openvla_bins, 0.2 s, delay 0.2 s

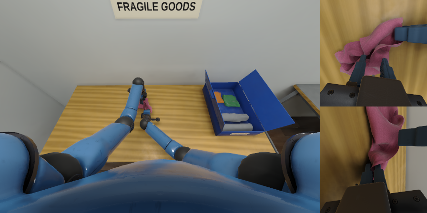R -103 39 929, -1 -36 93, 0 -93 -36, 8. L -150 -46 927, 0 52 85, -30 81 -50, 34. Base. Head 0 58. Camera 830, 0 -53 -85

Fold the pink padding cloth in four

128 128 128 128 128 128 12 129 132 134 129 128 129 92 128 128 128 128 128
